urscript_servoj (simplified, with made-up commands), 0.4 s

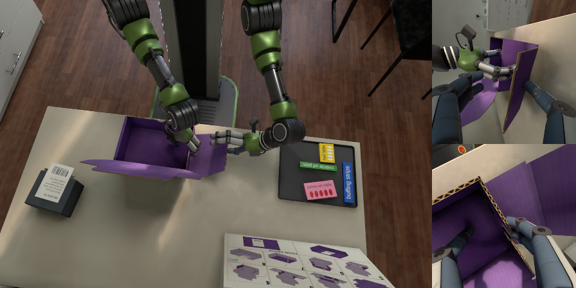R joints -36 21 60 -11 -99 -31, 487 80 38, 12 29 -95, 36 88 32, 55, tips 0 -60 145, 12 9 147, -12 14 147. L joints 21 8 70 31 -89 -111, 481 175 89, 6 -96 -29, -2 29 -96, 69, tips 0 44 146, 12 -42 147, -12 -42 146. Torso joints 757. Base. Camera 879 194 1034, -39 -3 -92, -12 99 2
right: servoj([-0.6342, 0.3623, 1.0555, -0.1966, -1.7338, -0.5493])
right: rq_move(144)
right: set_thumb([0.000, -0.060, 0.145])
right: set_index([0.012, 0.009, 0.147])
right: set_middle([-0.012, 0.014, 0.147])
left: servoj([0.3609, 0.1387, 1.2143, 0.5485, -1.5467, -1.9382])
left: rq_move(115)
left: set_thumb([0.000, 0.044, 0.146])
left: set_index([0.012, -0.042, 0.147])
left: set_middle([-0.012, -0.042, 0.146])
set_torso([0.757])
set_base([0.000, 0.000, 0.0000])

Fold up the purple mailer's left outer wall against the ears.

right: servoj([-0.6361, 0.3635, 1.0546, -0.1972, -1.7363, -0.5472])
right: rq_move(163)
right: set_thumb([0.000, -0.059, 0.146])
right: set_index([0.012, 0.003, 0.146])
right: set_middle([-0.012, 0.006, 0.145])
left: servoj([0.3602, 0.1405, 1.2125, 0.5490, -1.5471, -1.9375])
left: rq_move(118)
left: set_thumb([0.000, 0.042, 0.145])
left: set_index([0.012, -0.043, 0.146])
left: set_middle([-0.012, -0.043, 0.146])
set_base([0.000, 0.000, 0.0001])
